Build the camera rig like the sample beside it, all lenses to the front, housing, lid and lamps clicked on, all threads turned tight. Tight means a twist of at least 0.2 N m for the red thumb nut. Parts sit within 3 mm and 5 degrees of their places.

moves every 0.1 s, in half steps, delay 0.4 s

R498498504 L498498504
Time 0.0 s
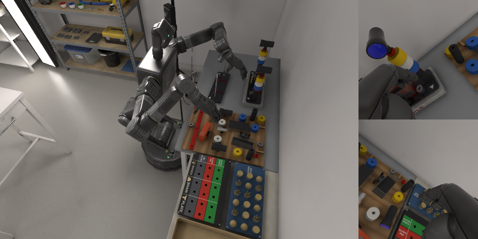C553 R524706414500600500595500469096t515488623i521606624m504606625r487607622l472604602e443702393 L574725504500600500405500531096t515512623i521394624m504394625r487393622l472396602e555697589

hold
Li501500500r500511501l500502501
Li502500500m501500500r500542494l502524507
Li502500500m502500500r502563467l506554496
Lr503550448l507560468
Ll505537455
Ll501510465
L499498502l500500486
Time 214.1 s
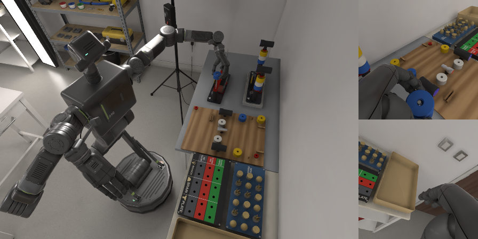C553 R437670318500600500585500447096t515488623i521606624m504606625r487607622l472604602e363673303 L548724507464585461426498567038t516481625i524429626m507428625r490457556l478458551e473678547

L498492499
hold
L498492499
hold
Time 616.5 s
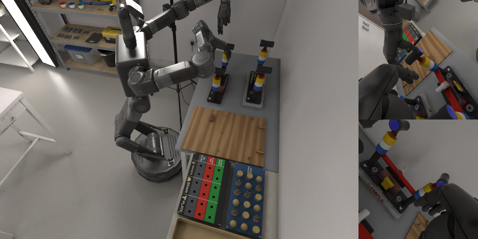C553 R552700522512598487599488497084t509496624i524594628m503596628r487595625l469595607e520659451 L559683575517598494532501595096t515512623i524394624m507394625r490460567l479461559e492661594

R465456413505496507500
R467464421504496506500t501500500
R475472438502496505500e476494441
R484480461e479488461
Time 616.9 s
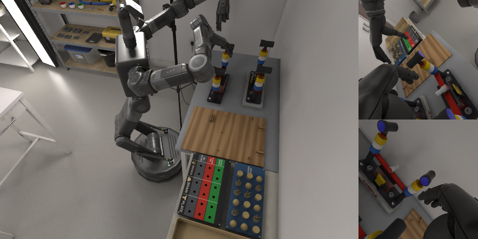C553 R547686507508599492600492501096t513487622i522605624m504606625r488607621l472602604e516651434 L557678576515599494532501595096t515512623i524394624m507394625r490460567l479461559e491659593

R490490484t501500501
hold
hold
hold
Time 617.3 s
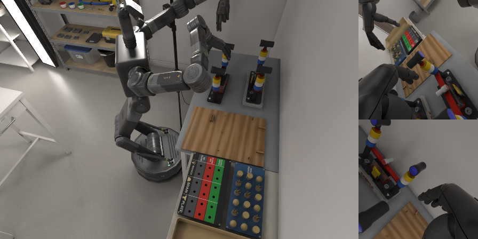C553 R541679492504600495600496504096t514487622i521604625m504606625r488607621l472602603e511649418 L557678575515599494532501595096t515512623i524394624m507394625r490460567l479461559e491659593

hold
hold
R497498501
hold
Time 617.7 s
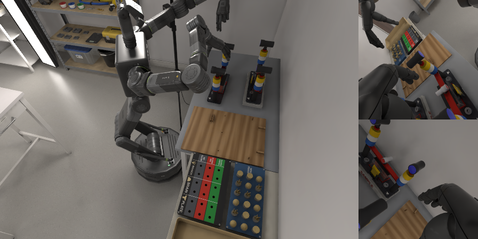C553 R541679492504600494600496504096t515487623i521604625m504606625r488607621l472602603e510648415 L557679576515599494532501595096t515512623i524394624m507394625r490460567l479461559e491659593

R497498501
hold
hold
hold
hold
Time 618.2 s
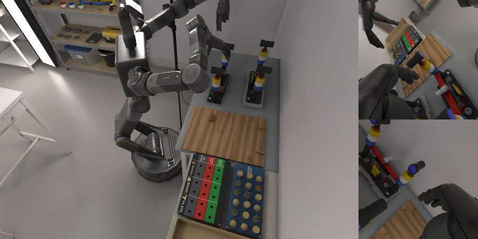C553 R541679492504600494600496504096t515488623i521604625m504606625r488607621l472602603e510648416 L557678575515599494532501595096t515512623i524394624m507394625r490460567l479461559e491659593

hold
hold
hold
hold
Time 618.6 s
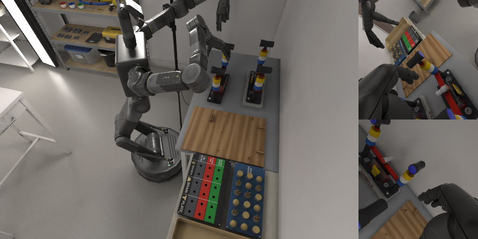C553 R541679492504600494600496504096t515488623i521604625m504606625r488607621l472602603e510648416 L557678575515599494532501595096t515512623i524394624m507394625r490460567l479461559e491659593

hold
hold
hold
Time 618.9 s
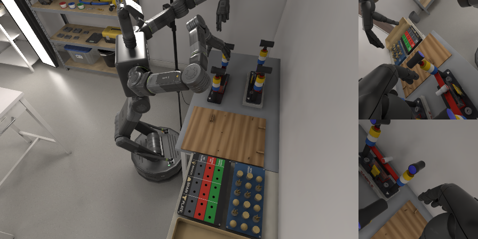C553 R541679492504600494600496504096t515488623i521604625m504606625r488607621l472602603e510648416 L557678575515599494532501595096t515512623i524394624m507394625r490460567l479461559e491659593

hold
hold
hold
hold
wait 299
done
